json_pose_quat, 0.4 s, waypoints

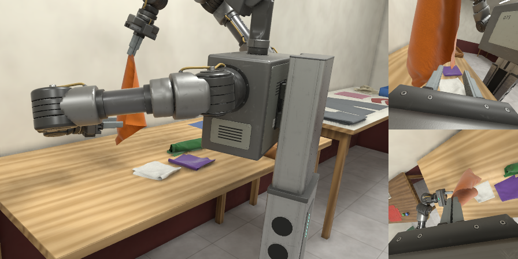R 517 -1 1235, 28 24 -93, -37 -87 -34, 2. L 498 106 1000, -46 -88 -7, -89 46 0, 47. Base. Camera -280 1061 1346, 42 -86 -28, -89 -46 7
{"right": {"position": [0.517, -0.001, 1.235], "rotation": [0.150, -0.960, 0.209, -0.115], "gripper": 0.002}, "left": {"position": [0.498, 0.106, 1.000], "rotation": [0.582, 0.378, -0.627, 0.354], "gripper": 0.047}, "base": [0.000, 0.000, 0.000]}

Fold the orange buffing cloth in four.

{"right": {"gripper": 0.000}, "left": {"position": [0.496, 0.102, 0.999]}}
